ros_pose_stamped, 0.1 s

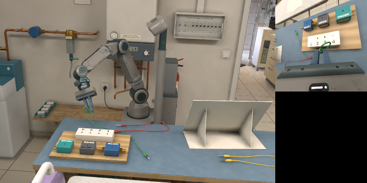R 307 468 1009, -35 51 -78, 93 6 -37, 13. Base. Camera -18 1931 1705, 4 -93 -36, -100 -6 4
pose: {position: {x: 0.3074, y: 0.4679, z: 1.0091}, orientation: {x: -0.682, y: -0.654, z: -0.056, w: 0.323}}
gripper: {position: 0.0127}
base: {forward: 0.0000, left: 0.0000, turn_left: 0.000}

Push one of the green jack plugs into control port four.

pose: {position: {x: 0.3303, y: 0.5110, z: 1.0069}, orientation: {x: -0.587, y: -0.731, z: -0.151, w: 0.313}}
gripper: {position: 0.0000}
